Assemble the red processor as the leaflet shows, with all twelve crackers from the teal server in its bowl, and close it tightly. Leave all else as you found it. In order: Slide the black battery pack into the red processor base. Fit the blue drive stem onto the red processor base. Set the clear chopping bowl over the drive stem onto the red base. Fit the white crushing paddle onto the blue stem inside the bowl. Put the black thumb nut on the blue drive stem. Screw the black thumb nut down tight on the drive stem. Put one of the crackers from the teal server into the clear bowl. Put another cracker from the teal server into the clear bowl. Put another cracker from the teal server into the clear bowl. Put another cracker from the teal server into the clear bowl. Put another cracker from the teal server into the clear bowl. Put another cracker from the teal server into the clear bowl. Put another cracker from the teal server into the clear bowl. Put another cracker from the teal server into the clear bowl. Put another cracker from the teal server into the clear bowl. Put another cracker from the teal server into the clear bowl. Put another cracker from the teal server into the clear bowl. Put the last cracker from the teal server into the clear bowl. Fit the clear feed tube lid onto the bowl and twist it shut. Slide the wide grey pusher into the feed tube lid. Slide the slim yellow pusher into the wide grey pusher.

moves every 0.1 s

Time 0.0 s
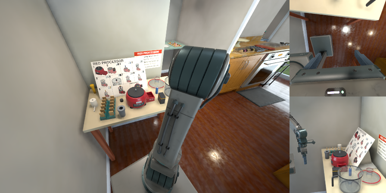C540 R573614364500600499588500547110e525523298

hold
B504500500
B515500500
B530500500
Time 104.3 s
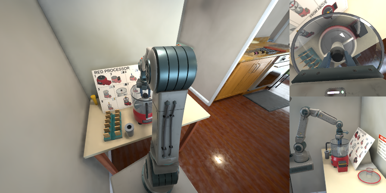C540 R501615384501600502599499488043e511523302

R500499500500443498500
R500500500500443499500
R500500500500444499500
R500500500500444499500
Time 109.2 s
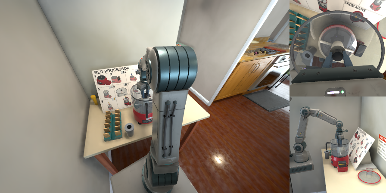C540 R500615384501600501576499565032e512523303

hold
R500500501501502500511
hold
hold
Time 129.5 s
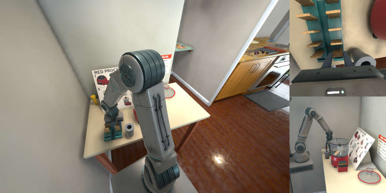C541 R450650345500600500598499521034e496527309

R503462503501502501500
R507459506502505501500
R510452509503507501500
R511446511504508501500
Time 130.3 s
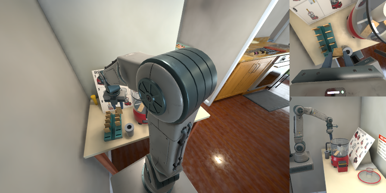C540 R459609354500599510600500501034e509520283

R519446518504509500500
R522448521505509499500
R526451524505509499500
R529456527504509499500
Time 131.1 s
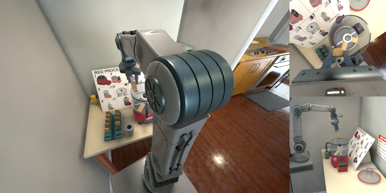C540 R485580377505598521597500475034e512520281

R540522537505509499500
R536534533505509499500
R531543529504509498500
R527548526504509498500
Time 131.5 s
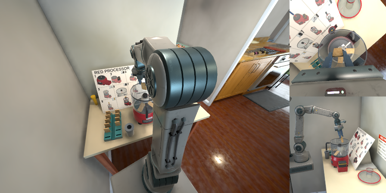C540 R499594390510596526593500463034e512520289

R523552522504508498500
R521552518505508498500
R516546514504507498500
R510538510503506499500
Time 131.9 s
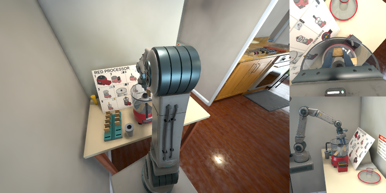C540 R507613397516594529589500453034e511522299

R505529505
R502522501
R500512500
R500505500500500500507
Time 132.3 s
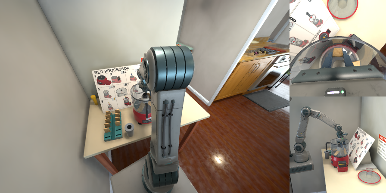C540 R508621397516594530588500452034e511523303

R500500500
hold
hold
hold
hold
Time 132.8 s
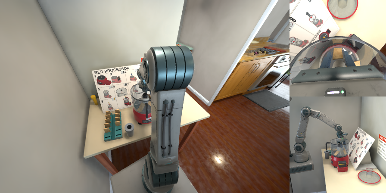C540 R508621397516594530588500452041e511523303

hold
hold
hold
R500490500
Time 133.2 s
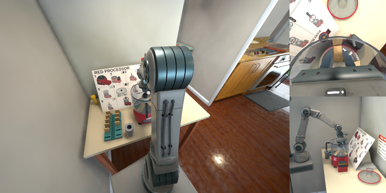C540 R508621397516594530588500452041e511523303

R498479499
R493472494499497500500
R486471489498495501500
R478467484497493501500
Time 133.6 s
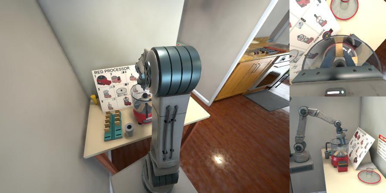C540 R504610395514595529590500456041e511522298

R472463479496492502500
R466464474496491502500
R463470471496490502503
R459479469495490501500
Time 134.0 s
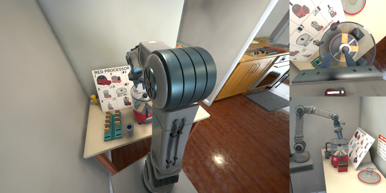C540 R490596384508596526595500468044e511520288

R456489468495491501500
R455502468495491501500
R457512467495491501500
R459521468495491501500
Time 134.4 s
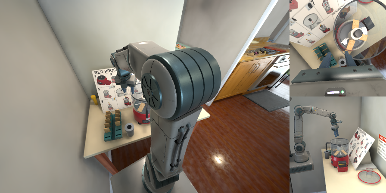C540 R472598371504598520598500480044e510520284

R460527470495491501500
R462532472495490501500
R464534473495490501500
R466536474496491501500
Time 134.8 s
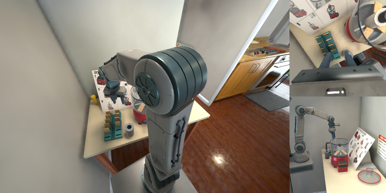C540 R456611360501599514600500494044e508520287

R467538474496491501500
R469540476495491500500
R470542477495491500500
R472544478495491500500e483509530
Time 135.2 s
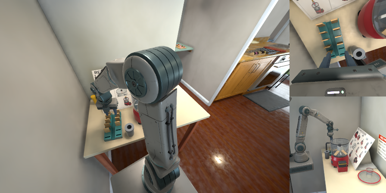C540 R444627350500600507600500506044e502522295

R473544479496490500500
R476543481496491500500
R478540483496492500500
R484530487497494500500
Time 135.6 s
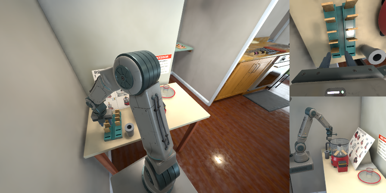C540 R434644343500600502598500519044e493527308

R490520492498496500500
R496509497
hold
R500500500
hold
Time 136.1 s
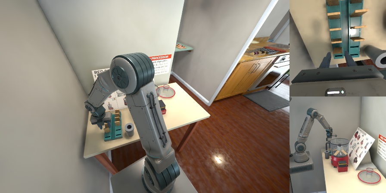C540 R432648341500600500598500521044e490529311

hold
hold
R500507500
R500514500
R500515500499499500500
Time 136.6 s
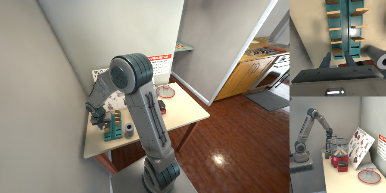C540 R432651341500600500598500521044e488530313

R500510500
R501504500500500500500
R500501500
R500500500
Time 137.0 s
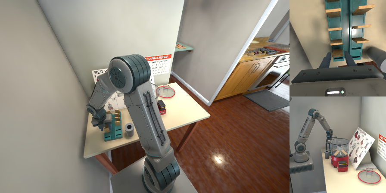C540 R432653341500600500598500521044e487531314

R500500500500500500488
hold
hold
hold
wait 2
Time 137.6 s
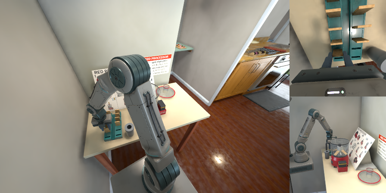C540 R432653341500600500598500521034e487531314

R500485500
R501470500500499500500
R502454500502496500500
R503447501503492501500
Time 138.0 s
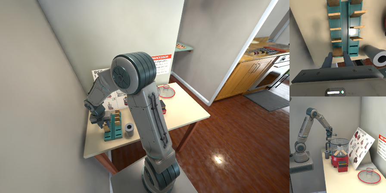C540 R432643341500600501597500523034e492528308

R505443501504491501500
R509443501503491501500
R513445503503491501500
R518447504503490501500
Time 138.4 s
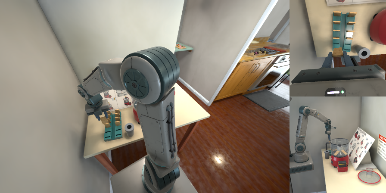C540 R436620342498600506593500536034e502522294

R525450505504490501500
R532454505504491501500
R540462506503491502500
R545469508503491502500
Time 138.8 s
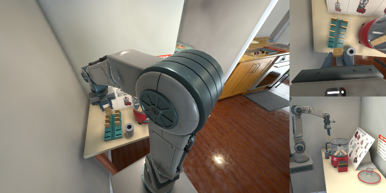C540 R448601344494599510588500548034e510520276

R549476511503491502500
R550479516503491501500
R547479523503491501500
R543479530503491502500
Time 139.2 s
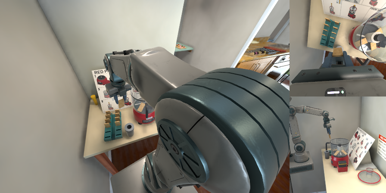C540 R468591350490599513581500559034e515520266

R536479538504491502500
R530479543503490502500
R523480549503490502500
R519485552503491502500
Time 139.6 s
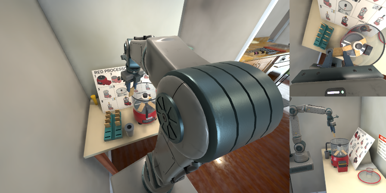C540 R481583367484598516572500569034e515520273

R515498552503491502500
R512513549503491502500
R509531540503491503500
R507544530503491503500
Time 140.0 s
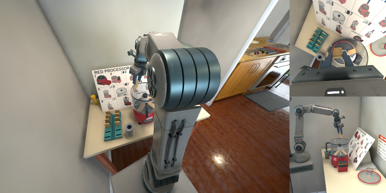C541 R486587386479596517562500578034e512520289

R504552518503491503500
R502555511503491503500
R500555506503492503500
R500551503502493503500
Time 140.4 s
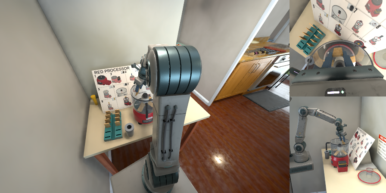C540 R488609392473595517552500585034e511522299

R500539501
R500526500501498501500
R500512499
R500504499500500500507
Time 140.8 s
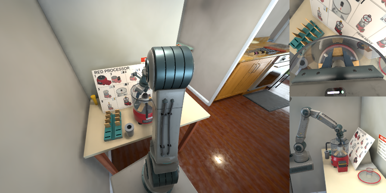C540 R488621392470594517548500588034e511524304

hold
hold
hold
hold
hold
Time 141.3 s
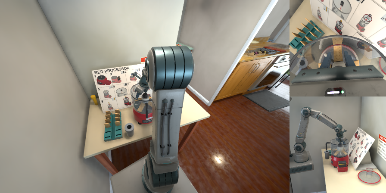C540 R488621392470594517548500587041e511524305

R500486500500501500500
R500471500500503499500
R498456498499506497500
R495451494497510496500
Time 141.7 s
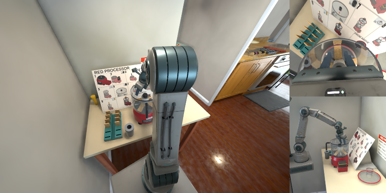C540 R487611392472595517552499585041e511522300

R488451488497512496500
R481457481497513496503
R471473472496513496500
R464490467496513496500
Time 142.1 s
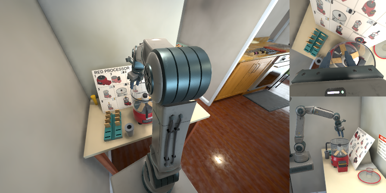C540 R480594385481597517567499575044e511520290

R461506465496512496500
R462516465496513497500
R464525467495513497500
R467530469495513497500
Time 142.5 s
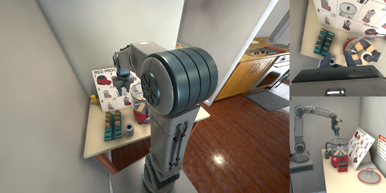C540 R464599371489598515579499562044e510520286

R470536472496513497500
R474541475496513498500
R478546479495513498500
R482549483494513498500
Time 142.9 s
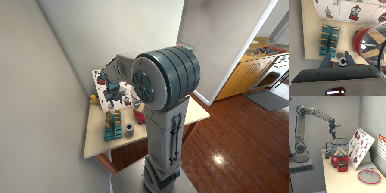C540 R453615361495599510589499546044e505521291

R486552486495513498500
R490553490495512498500
R493551493495512499500
R496548496496511499500e483512531
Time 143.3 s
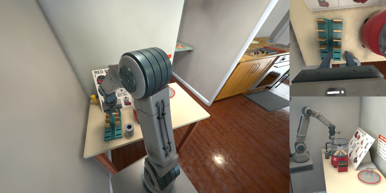C540 R449637356499600503595500530044e497525302

R498536497497509499500e488510524
R500523498498506500500e492507516
R500510500e495503506
R501503500
